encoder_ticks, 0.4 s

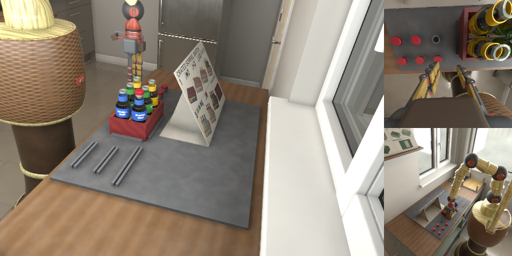R joints -17 8 54 107 -4 11 26, 387 103 132, 0 -1 -100, -10 -100 1, 49. Torso joints 408. Base. Camera 747 -1034 649, -7 84 -53, 99 14 9
1860,2139,2664,3264,2007,2174,2341,49,408,0,0,2048

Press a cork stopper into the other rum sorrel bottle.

1807,2232,2687,3184,2038,2132,2363,49,408,0,0,2048
